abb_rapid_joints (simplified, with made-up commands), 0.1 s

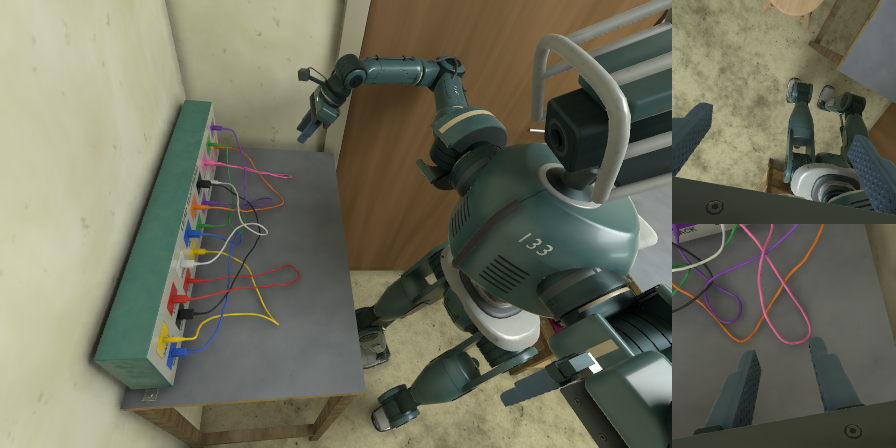R joints 88 121 -82 128 84 -68 23, 302 -513 191, 47 -13 -87, -25 -97 0, 40. L joints 158 52 -118 98 -47 112 -135, 339 280 445, 0 0 -100, 0 -100 0, 110. Torso joints 414. Base. Camera 560 211 740, -33 -55 -76, -93 34 15
T_ROB_R: MoveAbsJ [88.4,121.4,-81.9,128.1,83.6,-67.8,23.0], v10, fine, tool0;
T_ROB_R: g_MoveTo 40.1;
T_ROB_L: MoveAbsJ [158.0,51.7,-118.1,98.1,-46.7,112.2,-135.1], v10, fine, tool0;
T_ROB_L: g_MoveTo 110.0;
Set_torso [413.8];
Set_base [0.0,0.0,0.0];

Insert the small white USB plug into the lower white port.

T_ROB_R: MoveAbsJ [89.8,123.8,-85.6,128.0,82.9,-66.1,20.2], v150, fine, tool0;
T_ROB_L: MoveAbsJ [157.9,51.7,-118.2,98.2,-46.7,112.1,-135.1], v10, fine, tool0;
